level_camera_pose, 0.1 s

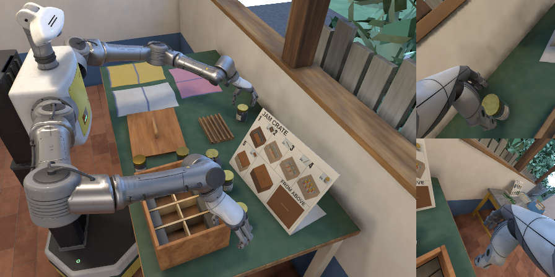R 83 805 476, -1 100 0, 81 1 -58, 77, tips 11 5 134, 25 97 135, 6 97 135, -11 98 131. L 201 932 1267, -1 100 0, -100 -1 -3, 77, tips 11 -4 134, 25 -97 136, 6 -97 135, -11 -98 131. Base. Camera 1046, 2 68 73, 100 -2 0
R521701369499600500581501442077t500500500i500500500m500500500r500500500 L550733567499600500400499497077t500500500i500500500m500500500r500500500 B500500500

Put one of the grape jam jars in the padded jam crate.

R521701369499600500581501442076t500501500i500499500m500499500r500499500 L550733567500600500400500497077i500500499
